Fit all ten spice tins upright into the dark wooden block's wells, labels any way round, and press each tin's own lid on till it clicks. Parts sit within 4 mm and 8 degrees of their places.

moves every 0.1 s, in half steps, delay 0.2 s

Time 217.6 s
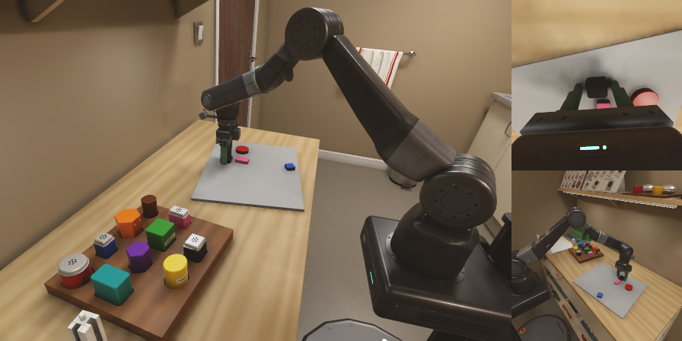C531 R484622476500600500518500598056e535510418

hold
hold
hold
hold
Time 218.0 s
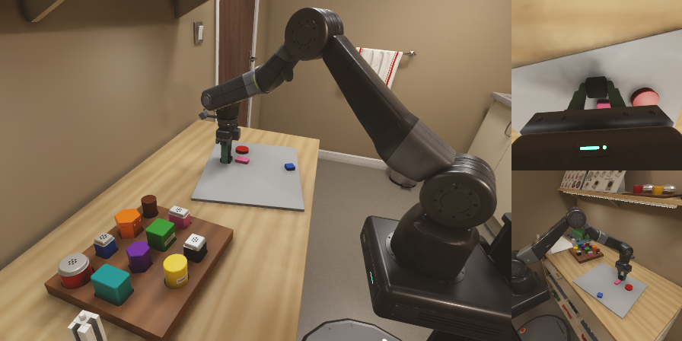C531 R484622476500600500519500598038e535510418

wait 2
R502478499
R501456496
R500442475
R499442450
R497448425502502499500
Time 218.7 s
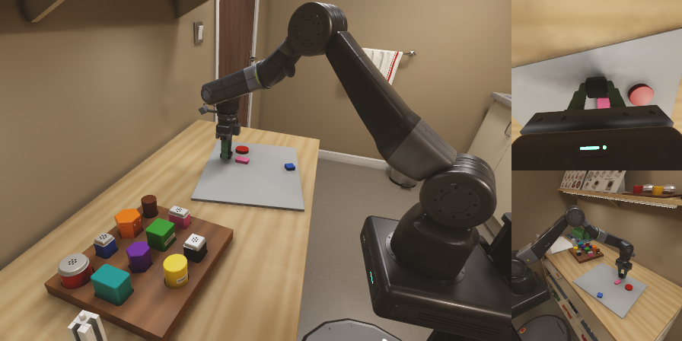C531 R484616475500600500519500598038e536508417

R495460407500504500500
R496472396500504500500
R496478394500504500500
R496482394500504500500
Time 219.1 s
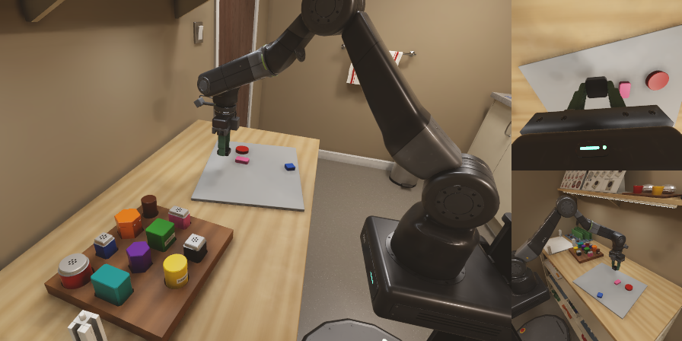C531 R483606458500600500521500598038e540497406

R496482394498506501500
R496482394
R496482394500504500500
R496484394500504500500
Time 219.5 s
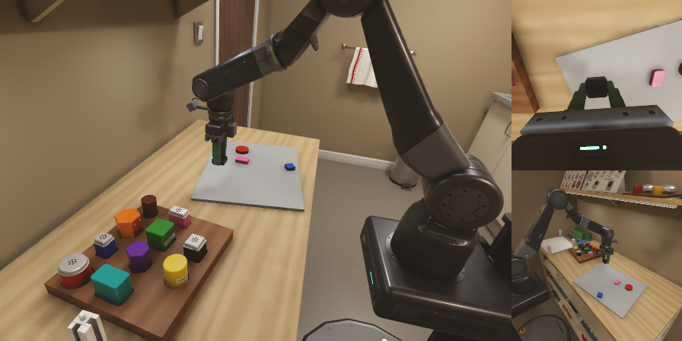C531 R482602434500600500525500597038e542488393

R496484396497504499500
R496484396497504499500
R496482396500504500500
R496482396500504500500
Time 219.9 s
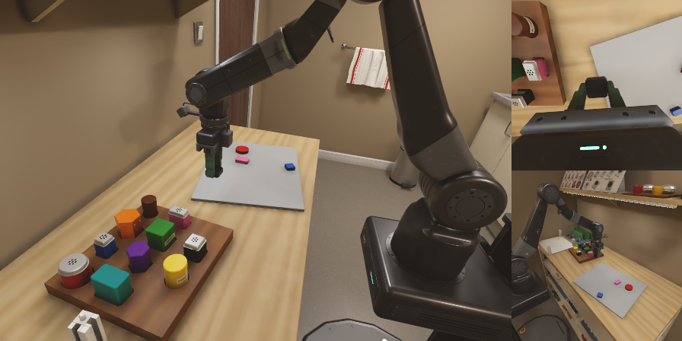C531 R481599411500600500528500596038e545483380

R494484395498504501500
R496486396498504501500
R496484396500504500500
R496488396500506500500
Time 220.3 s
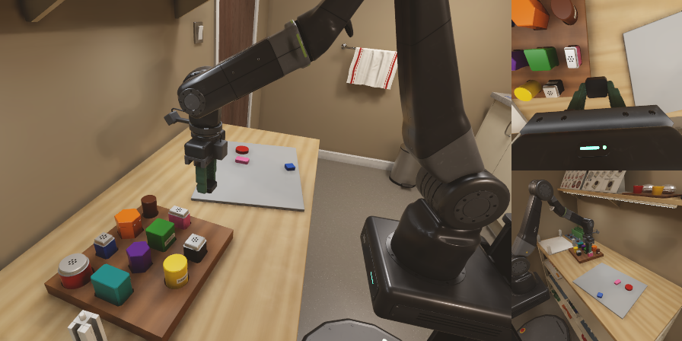C531 R479595388500600500531500595038e549479369

R495494399
R497502413498504501500
R499510431
R500518460
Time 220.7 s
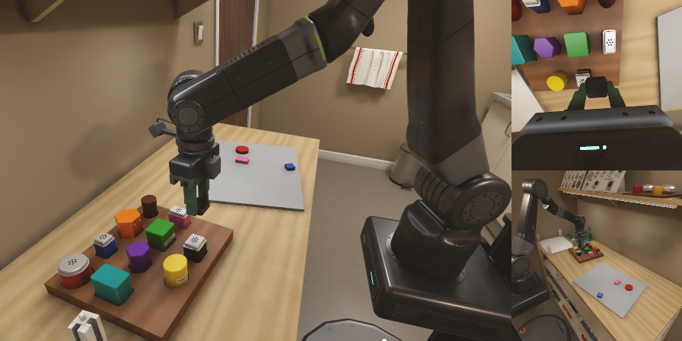C531 R478593365500600501534499594038e551478359

R500520485
R501512497
R503502501
hold
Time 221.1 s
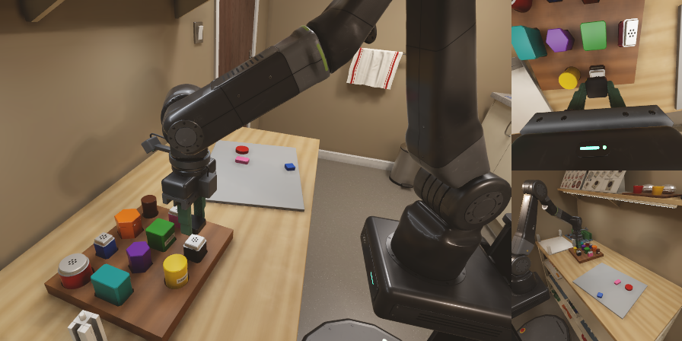C531 R477598358500600500535500594038e549480354

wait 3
R503500503
hold
R503500503
hold
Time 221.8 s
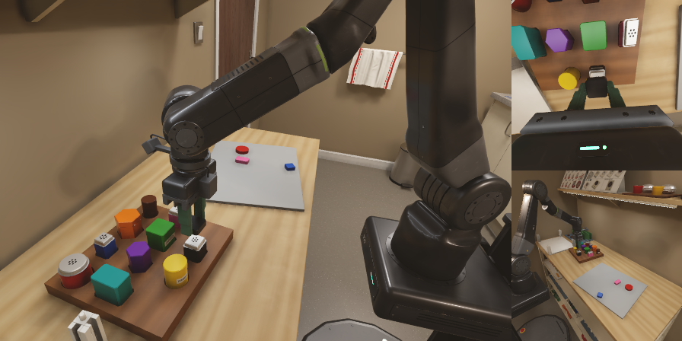C531 R478598358500600500535500594038e549480354

R503498501
hold
R502508499
R502526499
R503538501
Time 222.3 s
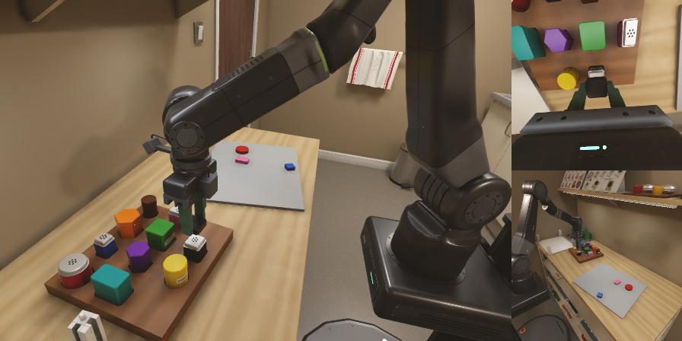C531 R478598358500600500535500594038e549480354

R503538501
R503532501
R502524499
R502514499
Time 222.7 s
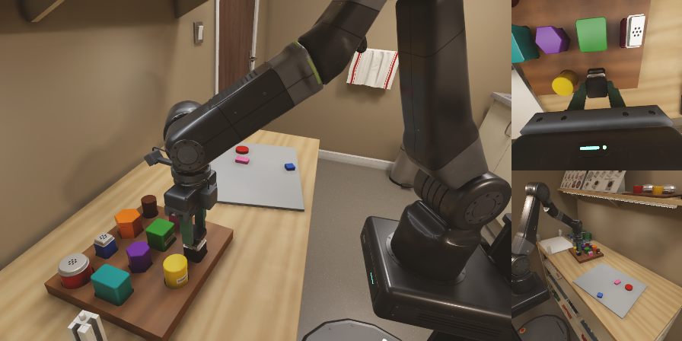C531 R478605358500600500535500594038e545483354

hold
R503502501
hold
hold
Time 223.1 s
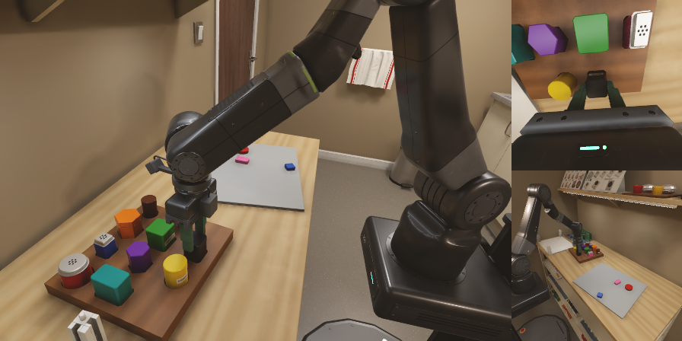C531 R478608358500600500535500594038e543484353

R503502501500502500511
hold
hold
hold
R503492501
